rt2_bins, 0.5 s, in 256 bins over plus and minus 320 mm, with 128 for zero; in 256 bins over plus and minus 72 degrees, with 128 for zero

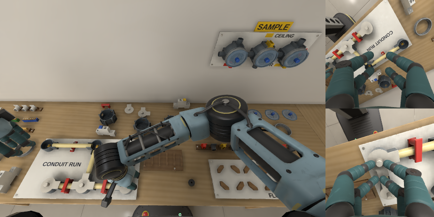R 235 135 909, 0 1 -100, 27 96 1, 14, tips 18 -16 130, 19 14 131, -19 7 130, -19 -10 131. L 304 434 1072, 0 0 -100, 62 78 0, 23, tips 18 20 131, 19 -19 131, -19 -19 131, -19 20 131. Base. Head 0 52. Camera 127 3 1477, 61 0 -79, 0 -100 0

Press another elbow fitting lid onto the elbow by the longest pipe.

0 130 111 153 128 128 125 142 128 122 129 128 135 128 128 137 128 128 120 128 163 90 116 127 128 164 204 128 128 128 128 128 128 128 128 128 128 128 128 128 128 128 128 128
